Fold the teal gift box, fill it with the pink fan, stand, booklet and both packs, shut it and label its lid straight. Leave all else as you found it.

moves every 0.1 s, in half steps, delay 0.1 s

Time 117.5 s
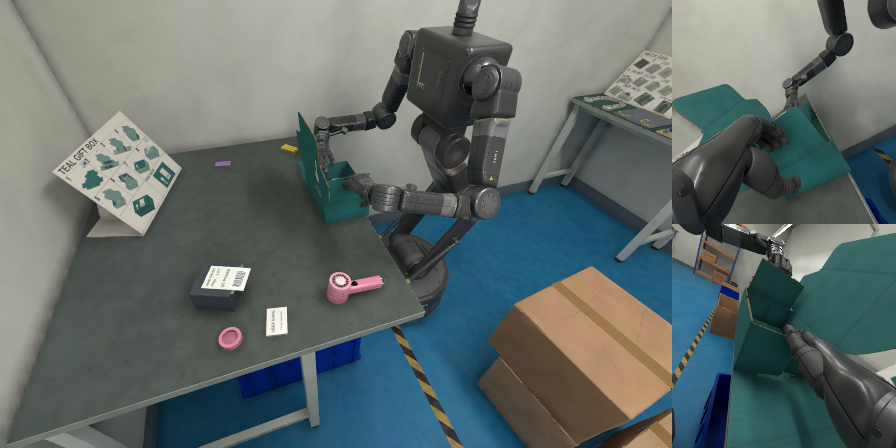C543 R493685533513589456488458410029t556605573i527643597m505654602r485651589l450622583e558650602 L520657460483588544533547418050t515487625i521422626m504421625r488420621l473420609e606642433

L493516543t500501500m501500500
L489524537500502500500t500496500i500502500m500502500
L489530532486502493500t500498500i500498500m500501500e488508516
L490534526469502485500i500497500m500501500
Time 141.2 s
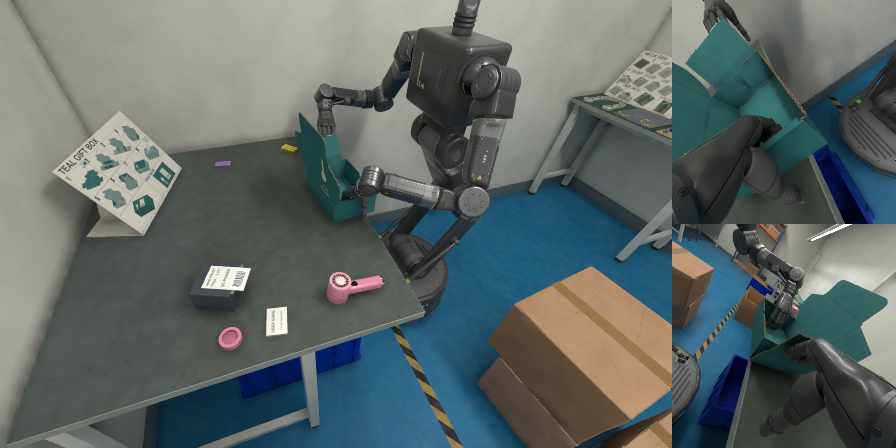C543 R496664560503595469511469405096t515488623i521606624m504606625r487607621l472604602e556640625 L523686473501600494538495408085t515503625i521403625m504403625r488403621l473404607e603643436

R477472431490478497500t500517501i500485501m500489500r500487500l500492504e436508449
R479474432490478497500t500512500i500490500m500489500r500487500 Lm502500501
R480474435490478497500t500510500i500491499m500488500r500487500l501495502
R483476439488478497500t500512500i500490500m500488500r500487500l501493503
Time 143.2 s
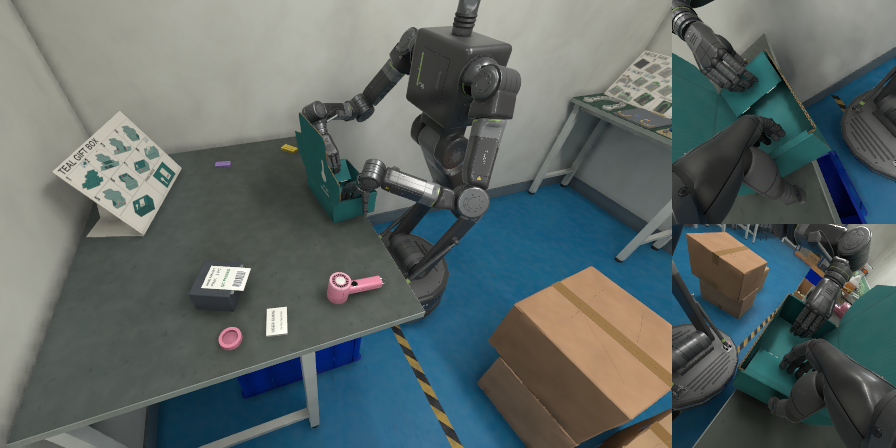C543 R499671525509599507541503409046t515517624i521577626m504578626r487578621l473580610e531640598 L523681473503600493545492411085t515503625i521403625m505403626r488403621l473404607e602644436

Rm500499500
R499506497499500497500t500505500i500495500r500495500l500497500 L501500498504500495500t500496500i500507501m500504500r500505500l500505502
R496516489499500493500 L503500495513500491500m500505500
R493524488499500493500i500494500r500495500l500497500 L504502491519500487500i500507501r500505500l500505502
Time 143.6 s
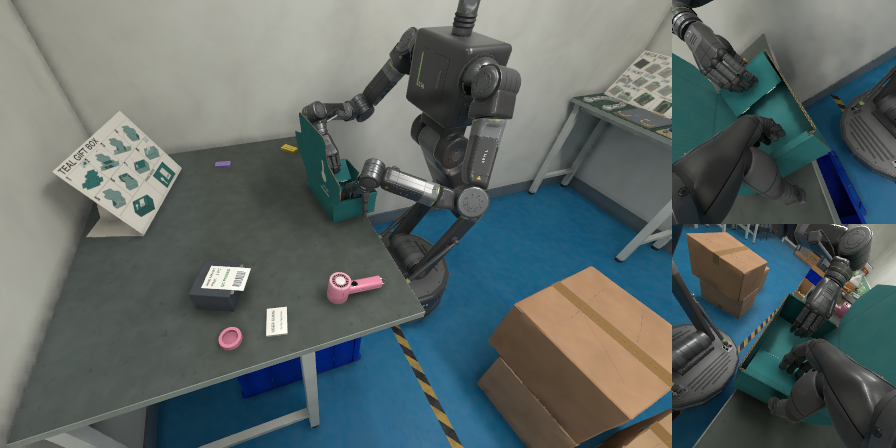C543 R499672524511599507541502409042t515519624i521575626m504578625r487575621l473578610e531640596 L523682473505600495544493411081t515501625i521407625m504405625r488405621l473407608e602643436

R494526495500500496500t500499500i500494500r500501500l500497500 L505504489522500486500t500497500i500504500m500505500r500505500l500505501
R497528501t499501500i500499500r500501500l500496500 L505504489523500484500t500497500i500503500m500505500r500505500l499504500
R499528502t500514498i499495499m500496499r500499500l500495500 L504502491523500484500t500497500i500503500m500505500r500505500l500504500
R498528504t500513498i499497499m500497499r500499500 L503506493517500488500t499497500i500504500m500505500r500505500l500504500
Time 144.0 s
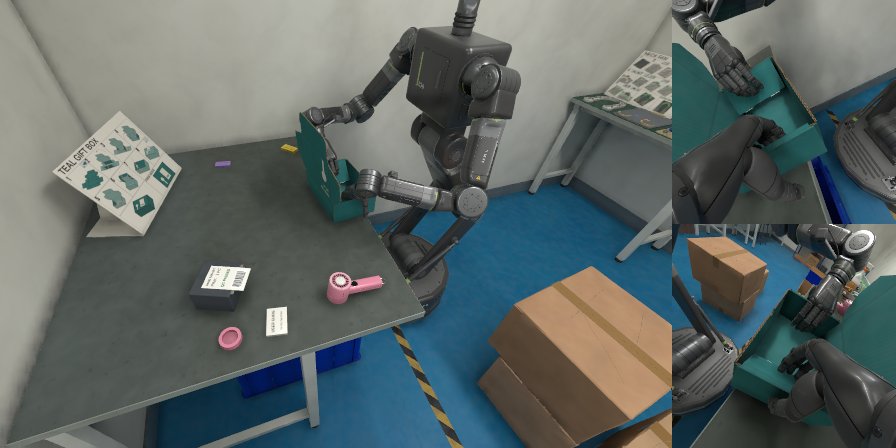C543 R498677524514599507542501409042t515517625i522571626m504577625r487575621l473574610e531640595 L524682472515598510544503410071t516497625i521412626m504411625r488411621l473414609e600643436

R497526505t501510498m500497499l500497500 L502510496t499497500m500505500r500505500l500505500
R500522504t501509499i500497500r500499500 L502514501t500497500i500504500m500505500r500505500l500505500
R501512503t500509498i500496499m500498500l500498500 L502514501t500497500i500504500m500505500r500505500l500504500
R501504503t500509498i500495499m500498500 L503514499t500497500i500504500m500505500r500505500l500504500
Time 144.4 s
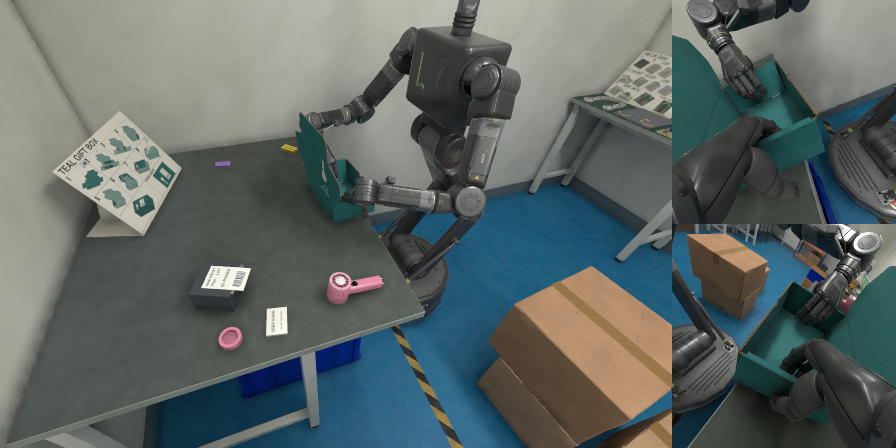C543 R498681525514599507541501409033t516523624i521568625m504574624r487573621l473570610e531640595 L524684472518597516544506411062t515494625i521417626m504417626r488417621l473420609e599643436

R499502502t500510498i500494499m500497500r500499500l500498500 Lt500497500i500504500m500505500r500505500l500504500
R499500502496500498500t501510498i500494499r500499500 Lt500496500i500505500m500505500r500505500l500504500
R498498504493500497500t501511498i500493499m500497500 L505510498501498494500t500496500i500505500m500505500r500505500l500504500
R498498504489500495500t501512498i500492499m500497500r500499500l500498500 Lt500496500i500506500m500505500r500505500l500505500
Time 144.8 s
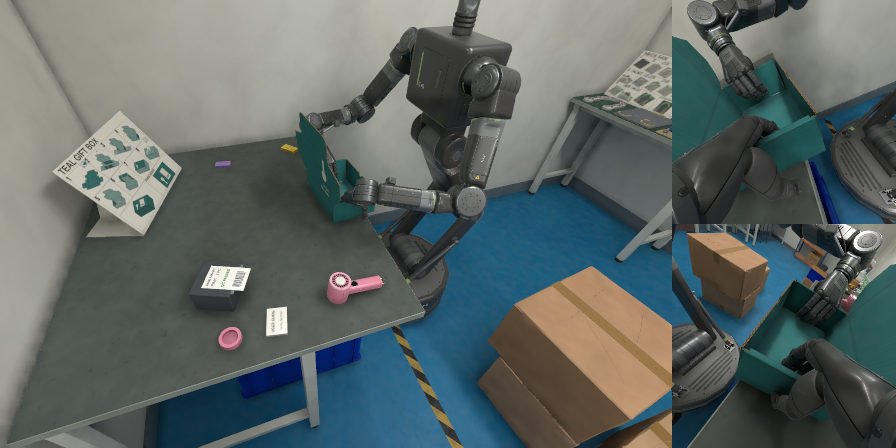C543 R497682525514599506541500409027t516527623i521566625m504571624r488572621l472568610e532640596 L524684472517597515544506410052t515490625i521422626m504423626r488424621l472425609e600643436

R497498505487500494500t500512498i500490498m500497500r500498500 Lt500495500i500506500m500505500r500505500l500505500
R497498505487500494500t500513497i500488497m500497500l500498500 Lt500495500i500506500m500506500r500505500l501505500
R497498505489500495500t500515496i499485496m500495499r500498500l500497500 Lt500495500i500507500m500506500r500505500l501505500
R497498505488500497500t501515496m500495499r500498500 Lt500494500i500507500m500506500r500505500l501505500
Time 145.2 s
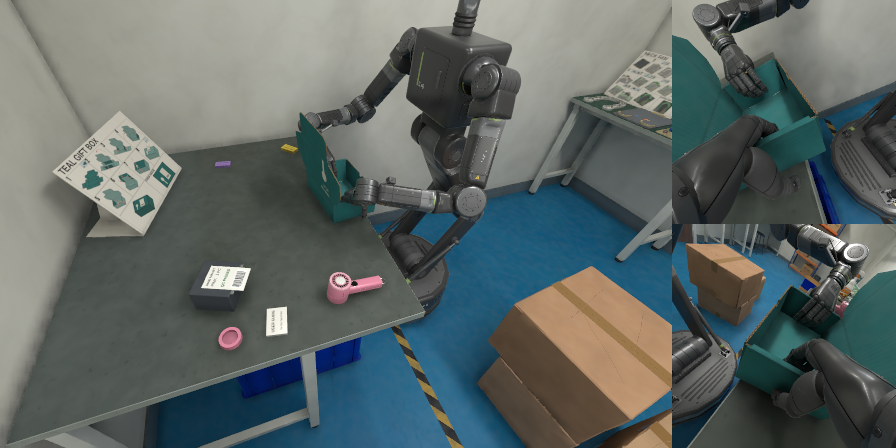C543 R497682526518598498541491409022t516530623i521567626m504569625r488570621l472566610e533641597 L524684472517597515545506411040t515485625i521430626m504430626r488430621l472431609e600643436

R497498507488500497500t501516495i499483495m500494498r500498500 Lt500494500i500507500m500506500r500505500l500505500
R497498507489500495500t501517494i499482494r500498500l501497499 Lt500494500i500507500m500506500r500505500l500505500
R497498507489500495500t501518494i500481494m500493498r500498500l501496499 Lt500494500i500507500m500506500r500505500l500505500
R497498505491500496500 Lt500493500i500507500m500506500r500505500l501505500
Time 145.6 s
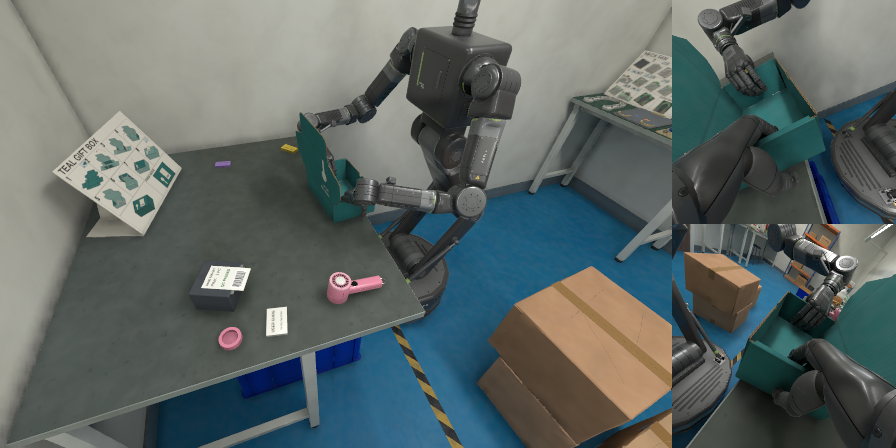C543 R497681527521597491541483410019t516533623i521566626m504567625r488568621l472565610e533641598 L524684472517597515545506411025t515478625i521438626m504438626r488436621l472437609e600643436

Rt501518494i500481493r500497499 Lt500493500i500507500m500506500r500505500l501506500
R500500500503500499500t501519494i499481493m501494498 L504510500503500495500t500493500i500507500m500506500r500505500l501506500
R503502499510500498500t501519493 Lt500493499i500503499m500506499r500505500l501506500
R504502497516498499500t501520492i498481493m500495498r500499500l500498500 Lt500493500i500501499m500506500r500505500l501501500
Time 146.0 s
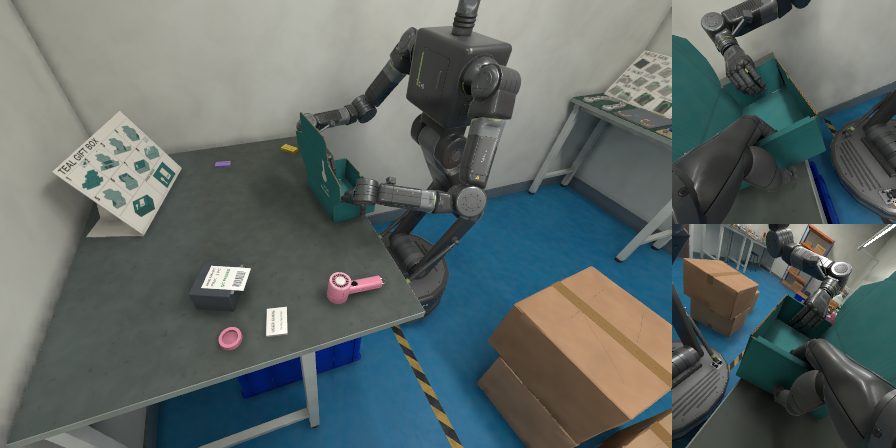C543 R497682527522597490541482411011t516536622i522561625m504563624r488565620l473563609e533641598 L524684472517597515544506411010t515470625i522445627m504444626r488442622l472444610e600643436

R504502497518498500500t501521492m500495499r500499500l500498500 Lt500494500i499500499m500501500r500505500
R504504497518498500500t501522492i498481493m500495499 Lt500493498i499508498m500502499r500508500l501502499
R505506498516500499500t502524490i499480492r500498500l500498500 Lt502480492i499515494m500505496r500503499l500502499
R505508498512500497500t502525489i499479491m500494498 Lt504469486i498521491m501509495r501506497l501502499
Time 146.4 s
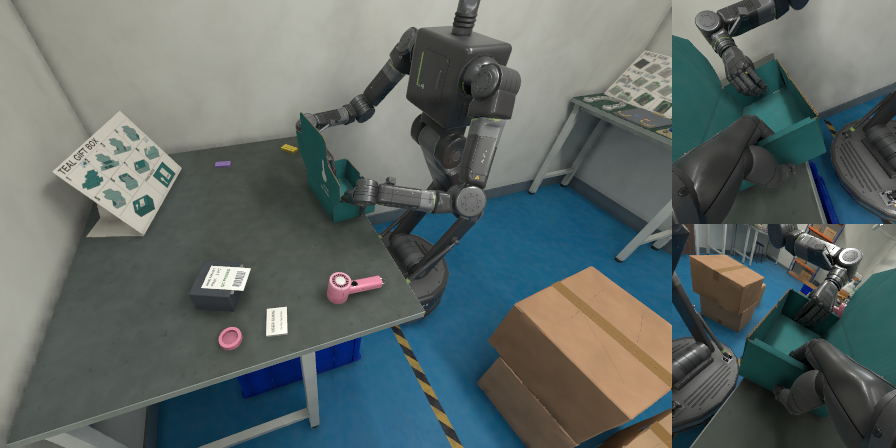C543 R497682527523597502542492409009t516536623i521560625m504561623r488564620l473561609e530640596 L524684472517597516544507411006t515468625i521447626m504446626r487447623l472445609e600643436

Lt504466484i497521490m501509495r501507497
Lt504466484i496521490m501509495r501505498
Rt503524490i497483493r500498500l500499500 Lm500509496
Lr501506497
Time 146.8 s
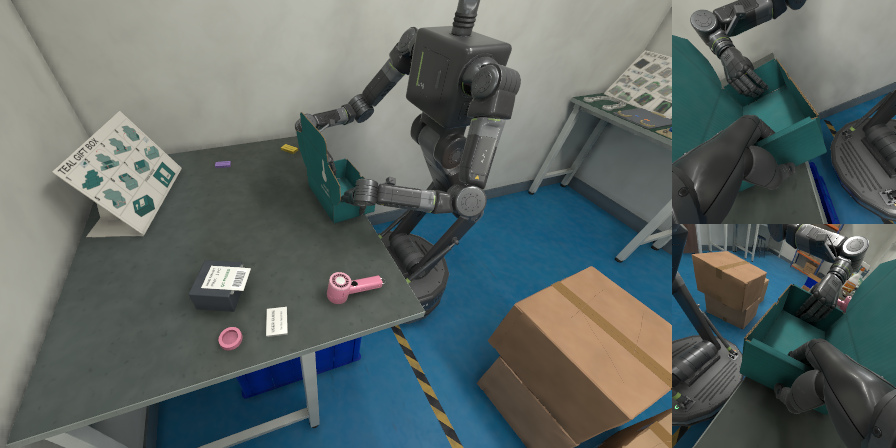C543 R497682528523597506541495409004t516538622i523556624m504558623r488562620l473560609e530639595 L524685472517597515544507411003t515466624i522449626m504447625r487447622l472446609e600643436

hold
Rt502519492i499486494r500499500l500499500 Lt503471487i497519491m501508496r501505498
R506512496t502514495i499489496m500499500 Lt503476491i498516493m501506497l501500500
R506516496t501510497i499490497 Lt502479492i498514494m501505497r500504498
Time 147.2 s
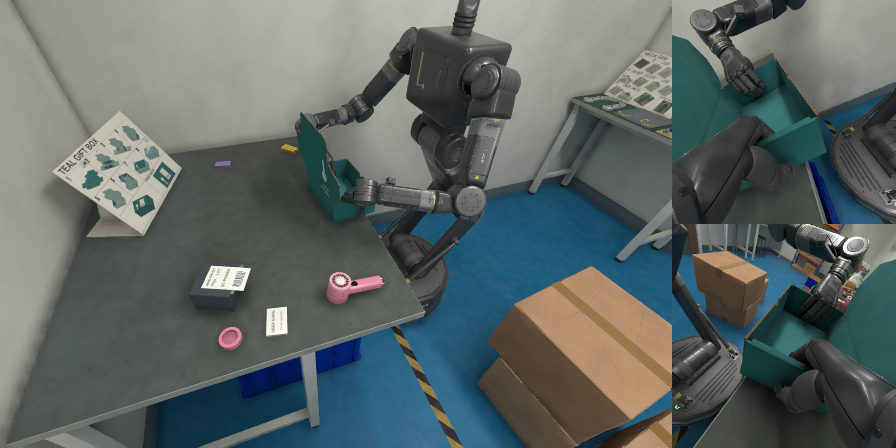C543 R497682528524597506541495409004t515539622i521557625m504558623r488560620l473559609e530639595 L524684472517597515544506410004t515467624i522449626m504448625r488447622l472446609e600643436

R505520498t501508498i499492497m501500500 Lt502482494i500513495m501505498r500504498
R504524497t501507498r500501501 Lt502483495i502512496m500504498
R504522497t501507498m500501500 Lt502484495m500504498
R504524500t500507498i500494498m500502501 Lt501485495i498511496
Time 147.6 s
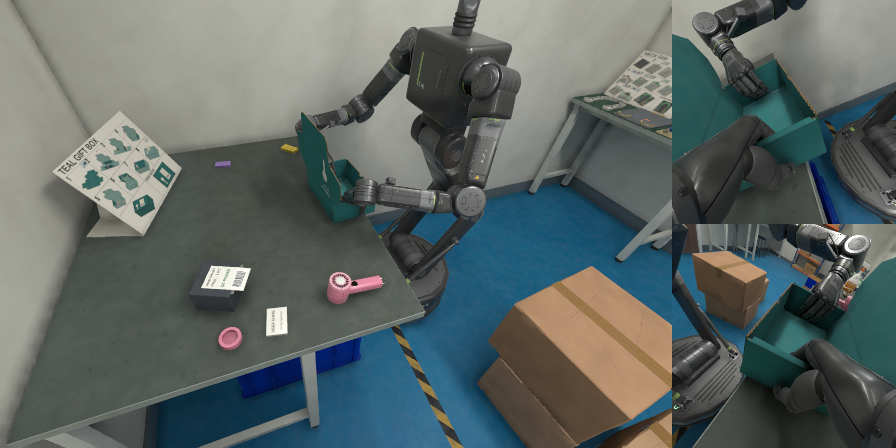C543 R497684527523597505541495409006t516536623i521556624m505558623r488561621l473558609e530640595 L524684472517597516544507411004t515467625i521448626m504447626r487447622l472445609e599643436

R504528502t500509497i500496499r500499500 Li499510496r501503498
R504530502t500509497 Lt501486496
R505532503 Lm500503499
R505536503t499508497 Li500509497r500502499
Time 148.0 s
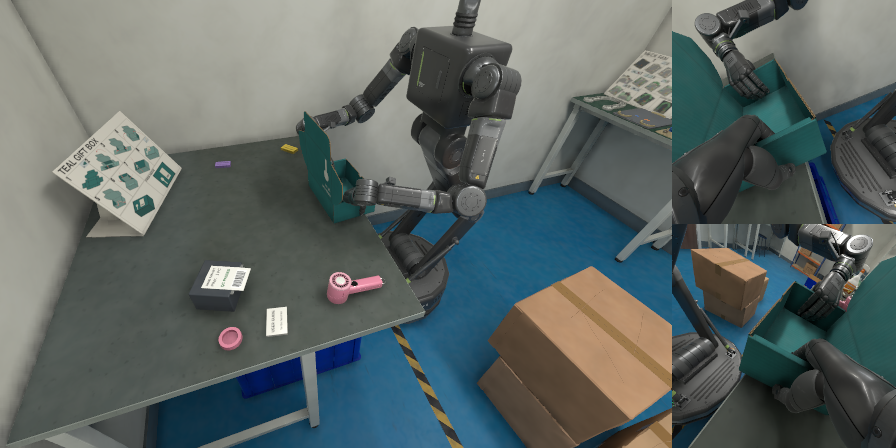C543 R497685527521598504542495409007t517536623i521556625m505560624r488560621l472558609e531640595 L524684472517597516544507411005t515468625i521449626m504447625r488447622l472445609e599643437

R498500499501500498500 L498500499500500500500t502486496
hold
hold
R501500498t499508498 L501500498
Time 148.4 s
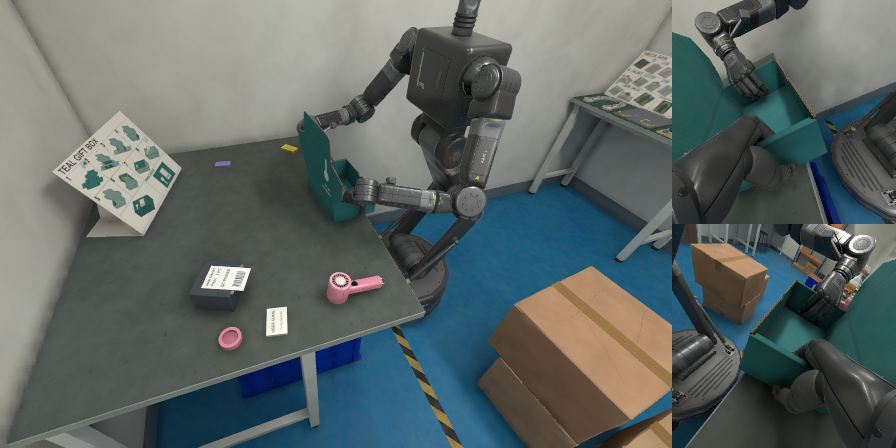C543 R496685527519598504542495410007t517536623i521556625m505560624r488560621l472558609e531640596 L524684472516597515544507411005t516468625i522449626m503448626r487447621l473445609e600643436

hold
hold
R487500496501502498500t500511497i500493498m500499500r500499500 L485500495501502498500t501483494i498509496m501503498
R470500492501504498500t501516494i499491496m500498499 L468500489t501478492i498512495m501505497r501503499
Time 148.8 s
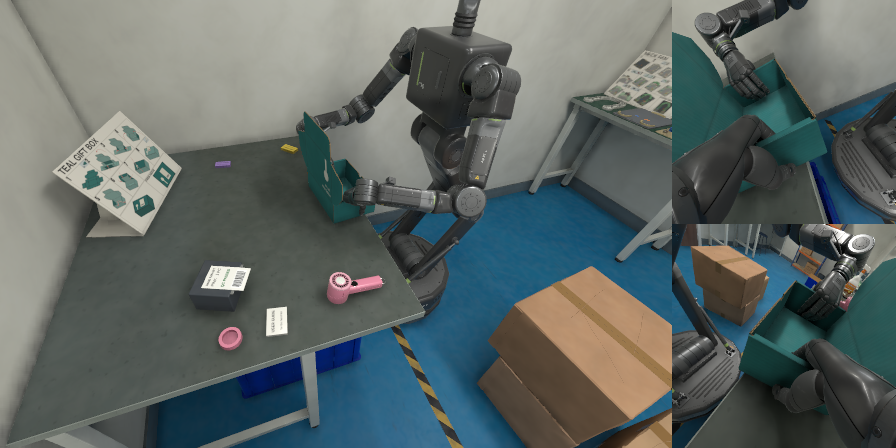C543 R496685527520598504542495409007t517536624i521556625m505560624r488560621l472558609e530640595 L524684472516597515544507411005t516468625i522449626m504448626r487447621l473445609e598643436

R451500487499506497500i499490496r500498500 L442500483501504498500t501477492
R439500484499508497500t500516494i499489496m500497499 L425500480501506498500i498513495
R431502482499508497500 L417500478500506500500t501478492
R429502481501508498500r500498500 L417500478500506500500
